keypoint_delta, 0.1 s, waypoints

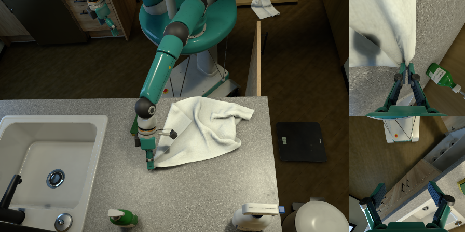R -395 743 876, 0 100 0, 65 0 -76, 96. L -229 920 318, -8 80 -59, 16 -57 -80, 4. Camera 1821, -13 86 49, 99 15 0

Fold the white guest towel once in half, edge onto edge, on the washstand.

R500500501 L484506503501494492511491483
